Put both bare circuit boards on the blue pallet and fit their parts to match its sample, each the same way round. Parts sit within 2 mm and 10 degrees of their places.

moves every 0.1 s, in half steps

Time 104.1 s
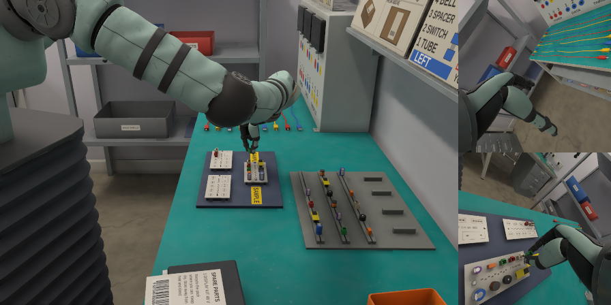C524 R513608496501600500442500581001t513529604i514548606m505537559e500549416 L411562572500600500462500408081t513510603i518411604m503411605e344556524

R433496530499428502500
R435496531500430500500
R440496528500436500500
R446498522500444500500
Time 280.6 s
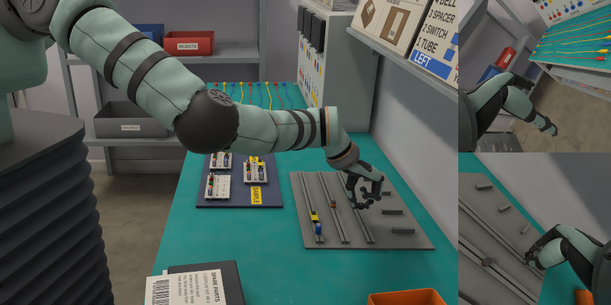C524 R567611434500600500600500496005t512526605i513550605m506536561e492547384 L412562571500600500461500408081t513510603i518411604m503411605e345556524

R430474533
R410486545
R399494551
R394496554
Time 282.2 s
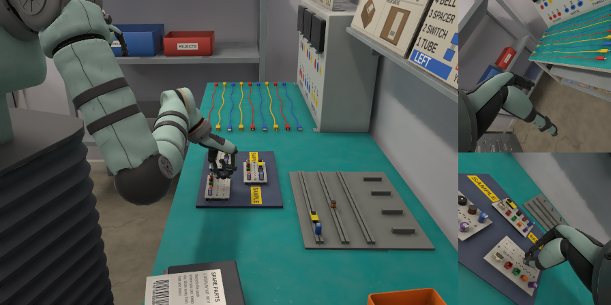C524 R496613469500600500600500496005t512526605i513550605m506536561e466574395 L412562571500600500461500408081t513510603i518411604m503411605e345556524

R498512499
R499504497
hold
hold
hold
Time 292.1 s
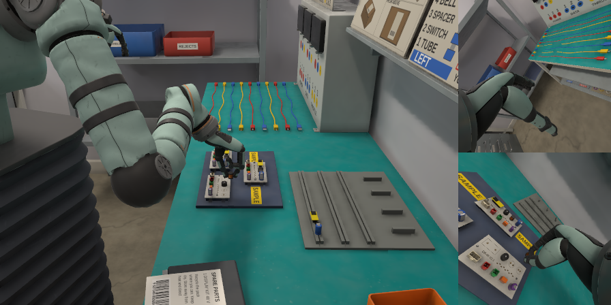C524 R500609462501600500600499498002t513528605i513549606m505536561e466572389 L412561571500600500461500408081t513510603i518411604m503411605e345556524

R476526506e492506505
R491524501e499500502
R496516499e504498500
R498508499e504500500
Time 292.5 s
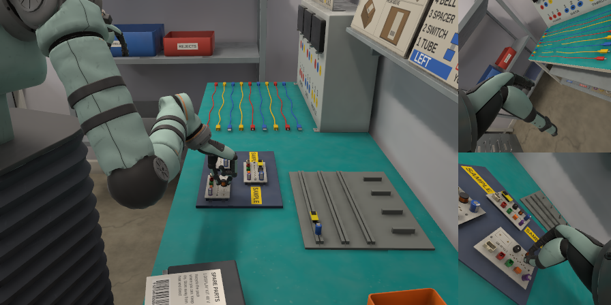C524 R496615464500600500600500498002t513528605i513549606m505536561e465572389 L412562571500600500461500408081t513510603i518411604m503411605e345556524

hold
hold
hold
R499496497
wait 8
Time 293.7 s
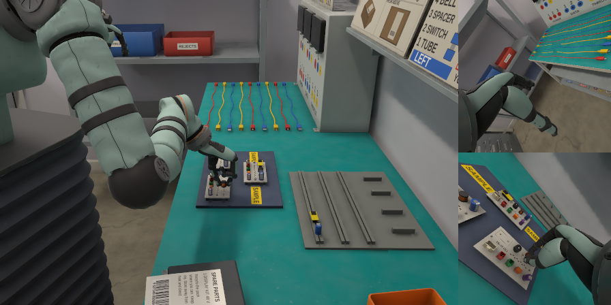C524 R496615464500600500600500498002t513528605i513549606m505536561e465572389 L412562571500600500461500408081t513510603i518411604m503411605e345556524

R497500501501500496500
R497504501500500494500
hold
R498500499
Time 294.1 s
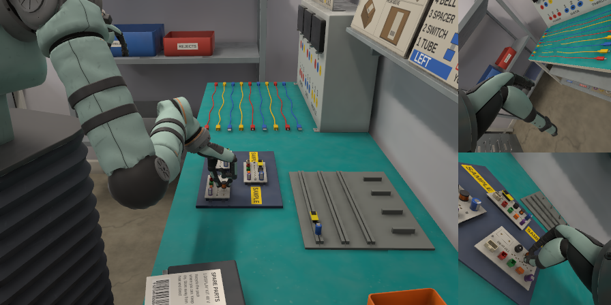C524 R496616464503600500600497498002t513528605i513549606m505536561e465572389 L412562571500600500461500408081t513510603i518411604m503411605e345556524

R498502499
R498502499
R498502499
R498502499
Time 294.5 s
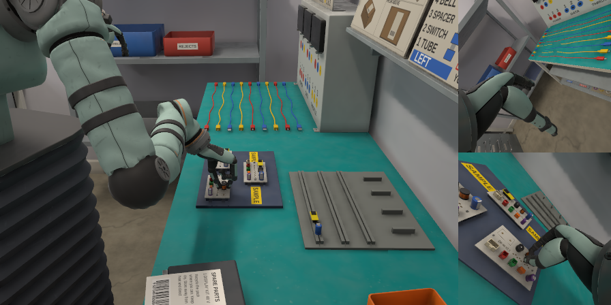C524 R496617464503600500600497498002t513528605i513549606m505536561e465572389 L412562571500600500461500408081t513510603i518411604m503411605e345556524

R498500499
hold
hold
Ri500499499m500500499
Rt500501500i500499500
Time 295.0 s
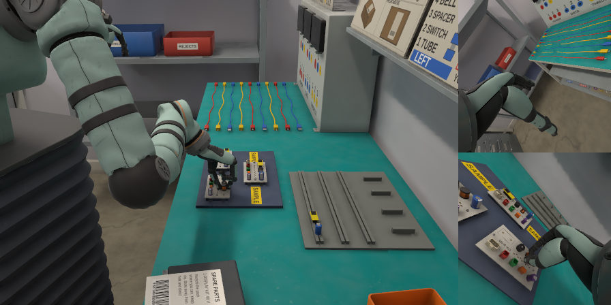C524 R496618464503600500600497498002t513528605i513549606m505536561e465572389 L412562571500600500461500408081t513510603i518411604m503411605e345556524

Rt500499500i500501500m500500501
Rt500498500i500501500m500500501
Rt500498500i500502500
Rt500497500i499503500
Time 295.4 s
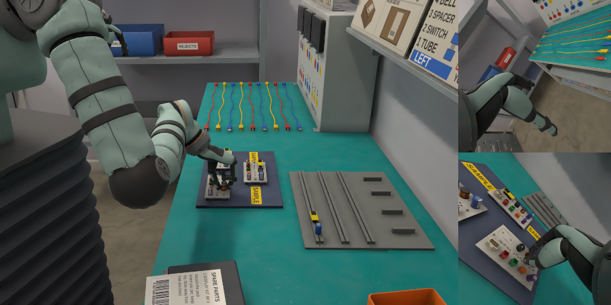C524 R496618464503600500600497498004t513527605i513551606m505537562e465572389 L412562571500600500461500408081t513510603i518411604m503411605e345556524

Rt500495500i499506500
hold
hold
hold
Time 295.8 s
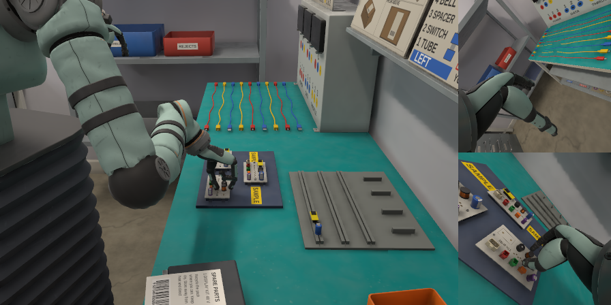C524 R496618464503600500600497498012t513522605i512556606m505537562e465572389 L412562571500600500461500408081t513510603i518411604m503411605e345556524

hold
Rm500500501
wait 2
R498496499
R498486499t500501500
R499476497
R502466494
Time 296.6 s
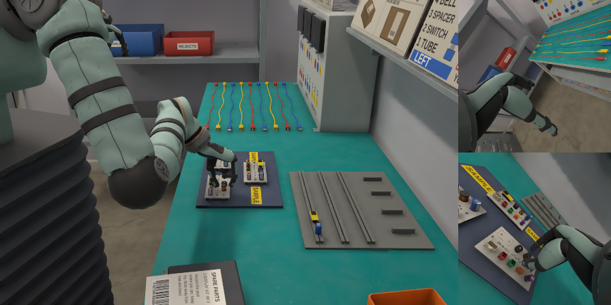C524 R496615464503600500600497498011t513522605i512556606m505537563e465572389 L412562571500600500461500408081t513510603i518411604m503411605e345556524

R511460487
R530464471e517480477
R550476453500502500500e531462458
R565488435e537446443
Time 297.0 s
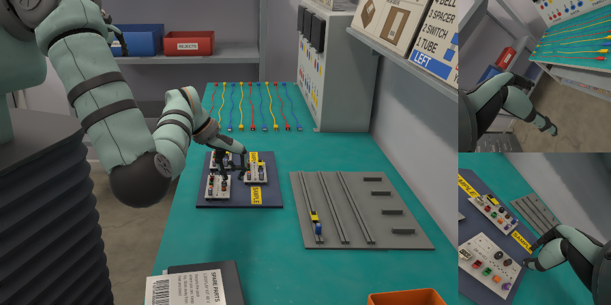C524 R503609458503600500600497497011t513523605i512556606m505537563e468568384 L412562571500600500461500408081t513510603i518411604m503411605e345556524

R577494427e537434437
R581496422499500502500e533430442
R581496422e526430448
R579496423e521434457
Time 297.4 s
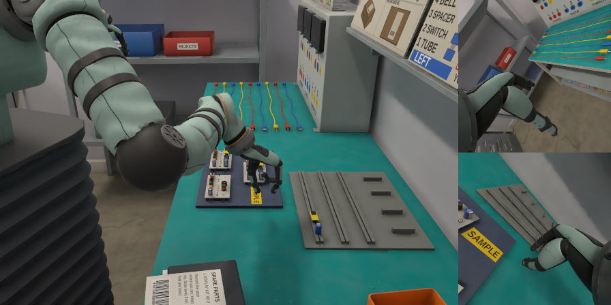C524 R521608441501600500600499497011t513523605i512556606m505537563e475553371 L412562571500600500461500408081t513510603i518411604m503411605e345556524

R578494425500500500500
R571496431
R561498442
R548502452500502500500
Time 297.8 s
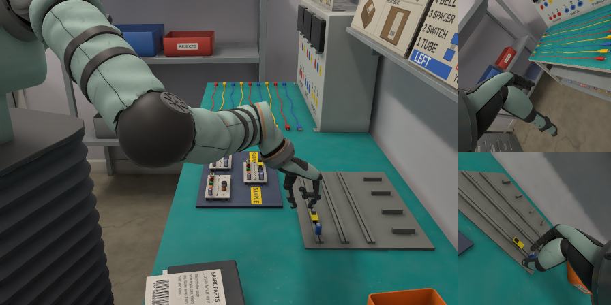C524 R538608426500600500600500497011t513523605i512556606m505537563e478542365 L412562571500600500461500408081t513510603i518411604m503411605e345556524

R536506462
R522510476
R509510488
R501504496
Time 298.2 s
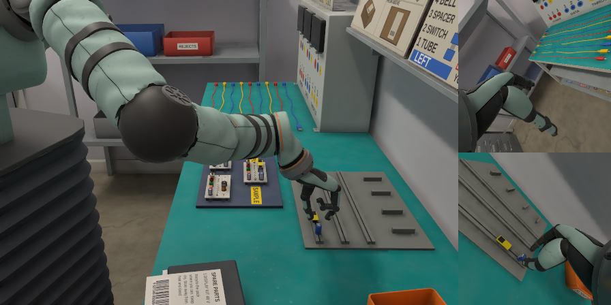C524 R544611421500600500600500496011t513523605i512556606m505537563e479540365 L412562571500600500461500408081t513510603i518411604m503411605e345556524

hold
hold
hold
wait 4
R498506499
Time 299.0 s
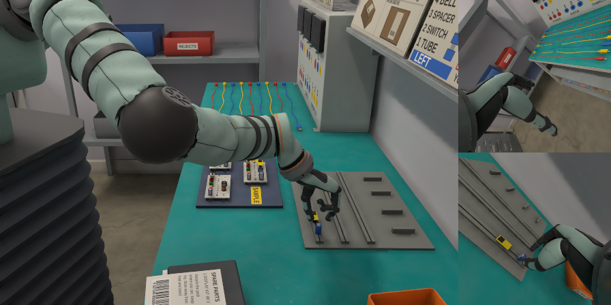C524 R544611421500600500600500496011t513523605i512556606m505537563e479541365 L412562571500600500461500408081t513510603i518411604m503411605e345556524

R498514499
R498518499
R497520501
R496516499e504506506
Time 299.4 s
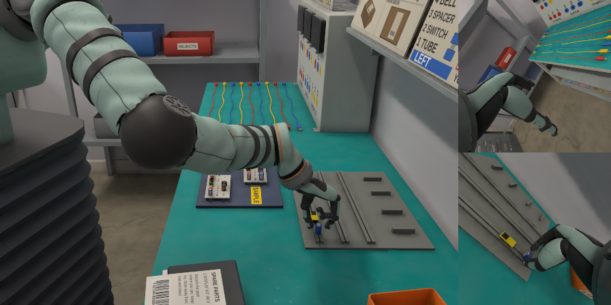C524 R544616421500600500600500496011t513523605i512556606m505537563e478544366 L412562571500600500461500408081t513510603i518411604m503411605e345556524

R496510499e505502504
R498504499e501502503
Re499502502
hold
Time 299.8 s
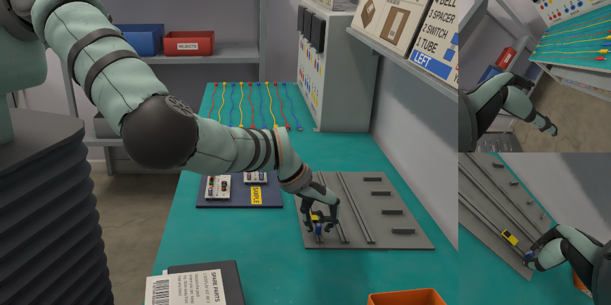C524 R544618421500600500600500496011t513523605i512556606m505537563e479544367 L412562571500600500461500408081t513510603i518411604m503411605e345556524

hold
Rt500507500i501493500
hold
Rt500507499i501492499
Rt500506499i501492499
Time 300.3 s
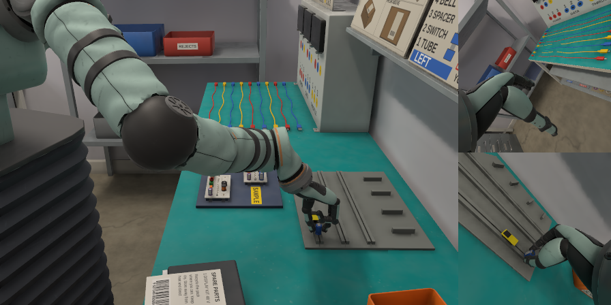C524 R544618421500600500600500496003t513528605i513551606m505537563e479544367 L412562571500600500461500408081t513510603i518411604m503411605e345556524

Rt500503499i500496499m500500499
hold
R498490499i500498499m500500498
R498484499
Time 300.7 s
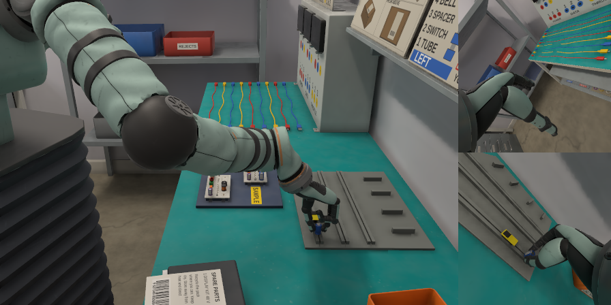C524 R544618421500600500600500496003t512528605i513550606m505537562e479544367 L412562571500600500461500408081t513510603i518411604m503411605e345556524

R496472500500498500500
R496458500500496500500
R492456503500490500500
R486462510500478500500
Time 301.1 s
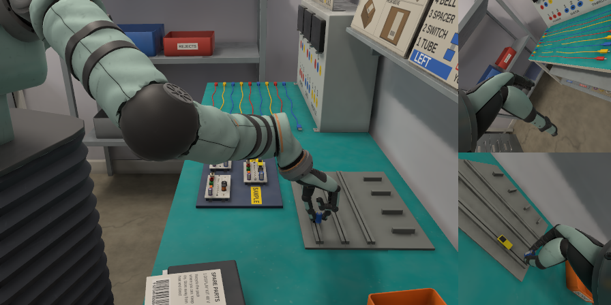C524 R543610421500600500600500500003t512528605i513550606m505537561e480539364 L412562571500600500461500408081t513510603i518411604m503411605e345556524

R479474516500462500500
R473486520500450500500
R467492524500440500500
R464494527502434501500
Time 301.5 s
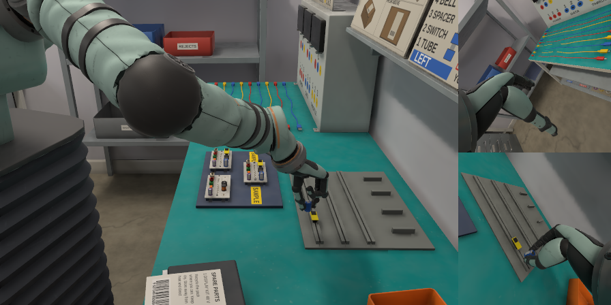C524 R538607426500600500593500536003t512528605i513550606m505537561e481529361 L412562571500600500461500408081t513510603i518411604m503411605e345556524

R461496528502432501500e535430509
R461498528500432500500e546424524
R462498526500432500500
R461496528501430503500
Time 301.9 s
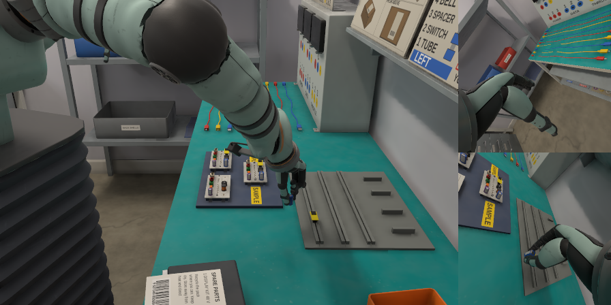C524 R530607432501600500563500578003t512528605i513550606m505537561e490514365 L412562571500600500461500408081t513510603i518411604m503411605e345556524

R461496528501430503500
R463496529500432500500
R461496528500430500500
R462496526500430500500
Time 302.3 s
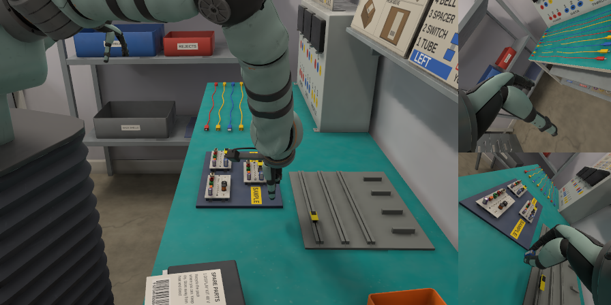C524 R522607438500600500521500598002t512528605i513550606m505537561e501502382 L412562571500600500461500408081t513510603i518411604m503411605e345556524

R464494527499432502500
R462492526499432502500
R463492524500430500500
R463496524500430500500
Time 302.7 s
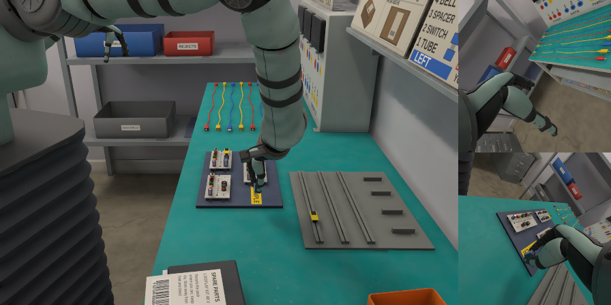C524 R513607445500600501462500592002t512528605i513550606m505537561e506501392 L412562571500600500461500408081t513510603i518411604m503411605e345556524

R462496526497430501500
R463496529497432501500
R463498529500432500500
R463496529500432500500
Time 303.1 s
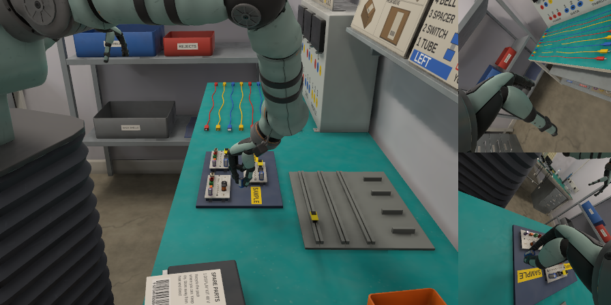C524 R505607451500600500420500560002t512528605i513550606m505537561e508507397 L412562571500600500461500408081t513510603i518411604m503411605e345556524

R464496527500436500500
R467498524500442500500
R473500520500450500500
R476504517498460499500
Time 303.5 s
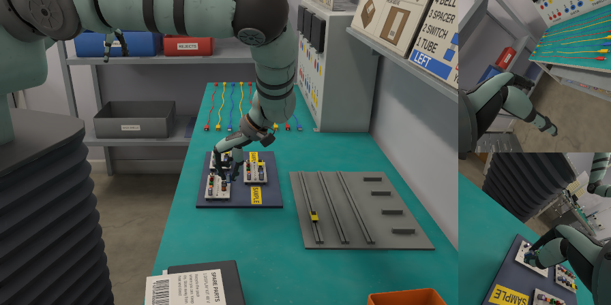C524 R499607457500600500402500519002t512528605i513550606m505537561e510513404 L412562571500600500461500408081t513510603i518411604m503411605e345556524

R482512513498470499500
R489524506500482500500
R493526502500492500500
R496520500
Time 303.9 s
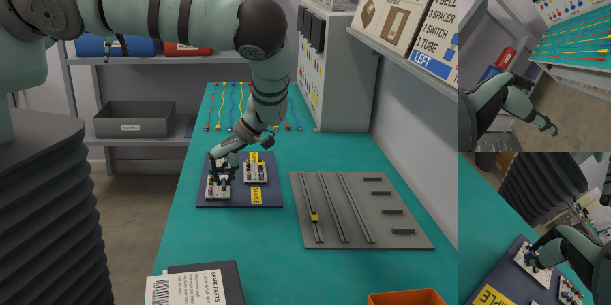C524 R496612458500600499400500503002t512528605i513550606m505537561e510519408 L412562571500600500461500408081t513510603i518411604m503411605e345556524

R496510499
hold
hold
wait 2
R498498499
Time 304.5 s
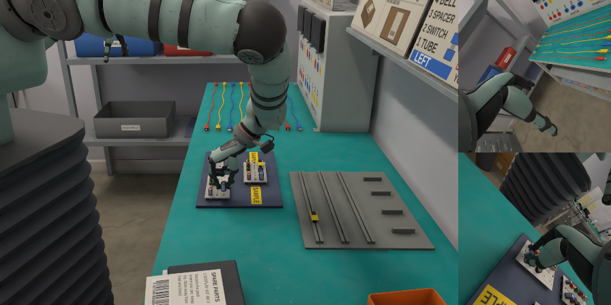C524 R496614458500600499400500503002t512528605i513550606m505537561e510521409 L412562571500600500461500408081t513510603i518411604m503411605e345556524

hold
hold
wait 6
R500500500499496504500
R500504500498492506500
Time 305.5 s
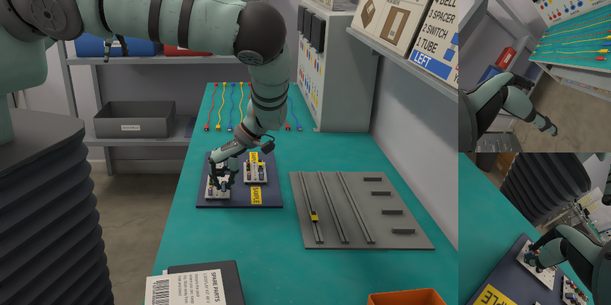C524 R496614458499600499400499502002t512528605i513550606m505537561e510522410 L412562571500600500461500408081t513510603i518411604m503411605e345556524

R497504501499494504500
R498500499
R498500499
R496502499
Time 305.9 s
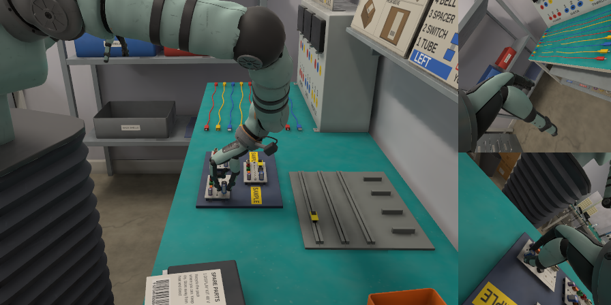C524 R496615459497600498400497500002t512528605i513550606m505537561e510523411 L412562571500600500461500408081t513510603i518411604m503411605e345556524

R496502499
R498502499
hold
R498498499
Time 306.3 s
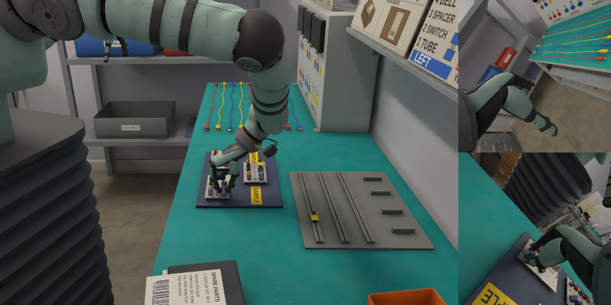C524 R496617459497600498400497500002t512528605i513550606m505537561e510524411 L412562571500600500461500408081t513510603i518411604m503411605e345556524

hold
hold
Rt500502499
Rt500501500i500499500
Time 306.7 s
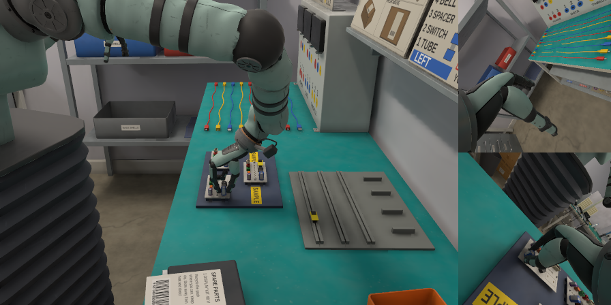C524 R496617459497600498400497500003t512528605i513550606m505537561e510524411 L412562571500600500461500408081t513510603i518411604m503411605e345556524

Rt500499500i500501500
Rt500499500i500501500
Rt500498500i500502500
Rt500497500i499503500
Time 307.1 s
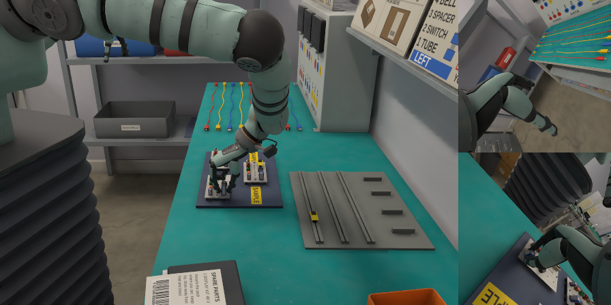C524 R496617459497600498400497500005t512527605i513551606m505537561e510524411 L412562571500600500461500408081t513510603i518411604m503411605e345556524

Rt500494500i499506500
Rt501496500m500500501
Rt500498500i500503500
hold
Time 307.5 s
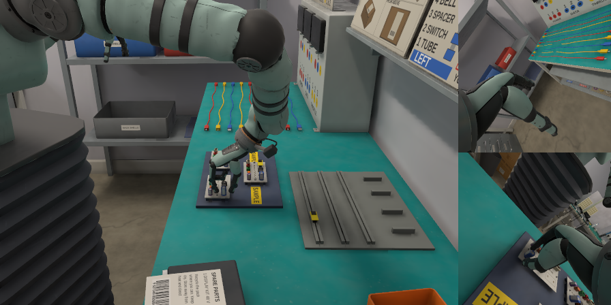C524 R496617459497600498400497500012t513522605i512556606m505537561e510524411 L412562571500600500461500408081t513510603i518411604m503411605e345556524

Ri500500499m500500501
hold
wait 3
R498486499
R499474497500502500500
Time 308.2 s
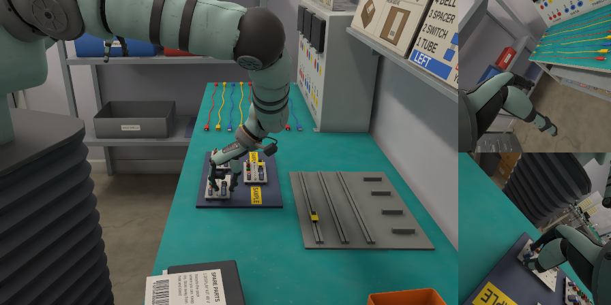C524 R496615459497600498400497500012t512522605i513556605m505537563e510523411 L412562571500600500461500408081t513510603i518411604m503411605e345556524

R500466496502506501500
R504462495500512500500
R512470492500526500500
R518480487500540500500
